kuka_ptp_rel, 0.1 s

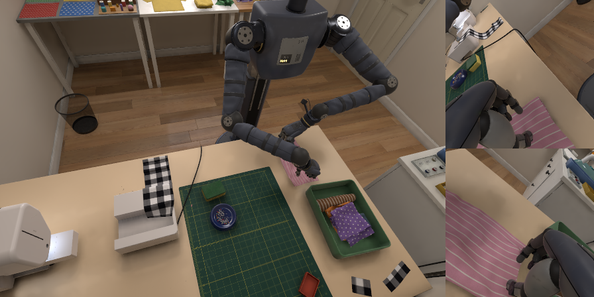R joints 39 16 -49 78 66 -71 -51, 515 -4 806, 0 0 -100, 3 100 0, 17, tips 15 24 125, 15 69 125, 7 43 74, -10 40 66, -21 39 60. L joints 64 36 -108 119 53 -37 1, 311 3 807, 2 0 -100, 2 100 0, 17, tips 15 -24 124, 15 -70 125, 6 -43 74, -10 -40 66, -22 -39 60. Torso joints 729. Base. Camera 874 -573 1677, -54 23 -81, 28 96 8

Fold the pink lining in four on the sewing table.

R: PTP_REL {A1 0.09, A2 -0.73, A3 -0.36, A4 -0.14, A5 -0.54, A6 0.19, A7 0.63}
R: GRIP(17.0)
L: PTP_REL {A1 0.45, A2 1.05, A3 -0.47, A4 0.12, A5 0.90, A6 0.71, A7 -1.22}
L: GRIP(17.4)
